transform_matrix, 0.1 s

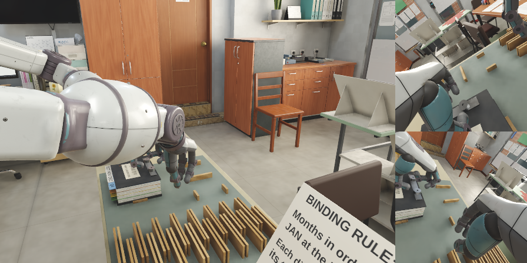R 712 145 937, -3 6 -100, 48 87 3, 14, tips 21 41 153, 33 75 154, 9 75 154. L 595 342 884, 3 1 -100, -92 -38 -3, 29, tips 24 -24 134, 25 -91 135, 9 -54 93. Base. Camera 751 -590 1351, 2 94 -34, 100 -2 -2
right matrix: -0.874 0.485 -0.034 0.712 0.482 0.874 0.059 0.145 0.059 0.035 -0.998 0.937; gripper: 0.014; thumb: 0.021 0.041 0.153; index: 0.033 0.075 0.154; middle: 0.009 0.075 0.154
left matrix: 0.380 -0.924 0.028 0.595 -0.925 -0.380 0.008 0.342 0.004 -0.029 -1.000 0.884; gripper: 0.029; thumb: 0.024 -0.024 0.134; index: 0.025 -0.091 0.135; middle: 0.009 -0.054 0.093
base: 0.000 0.000 0.000

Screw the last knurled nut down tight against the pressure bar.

right matrix: -0.874 0.485 -0.034 0.712 0.482 0.874 0.059 0.145 0.059 0.035 -0.998 0.936; index: 0.033 0.076 0.154
left matrix: 0.497 -0.867 0.039 0.597 -0.868 -0.497 0.023 0.344 -0.001 -0.045 -0.999 0.875; gripper: 0.024; thumb: 0.024 -0.026 0.133; index: 0.025 -0.087 0.135; middle: 0.009 -0.055 0.092
